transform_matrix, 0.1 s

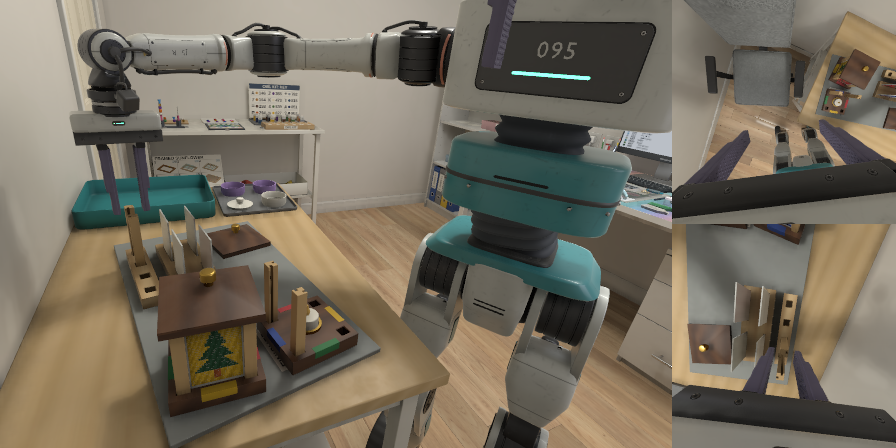R 469 -586 156, 0 0 -100, 93 -36 0, 36. L 436 60 442, 0 0 -100, 0 -100 0, 128. Base. Camera 785 76 428, -76 -50 -40, -57 82 7
right matrix: 0.355 0.935 0.001 0.469 0.935 -0.355 0.003 -0.586 0.003 0.000 -1.000 0.156; gripper: 0.036
left matrix: 1.000 0.002 0.001 0.436 0.002 -1.000 0.000 0.060 0.001 0.000 -1.000 0.442; gripper: 0.128
base: 0.000 0.000 0.000

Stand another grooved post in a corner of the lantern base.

right matrix: 0.355 0.935 0.001 0.469 0.935 -0.355 0.003 -0.585 0.003 0.000 -1.000 0.135
left matrix: 1.000 0.002 0.000 0.436 0.002 -1.000 0.000 0.060 0.000 0.000 -1.000 0.442
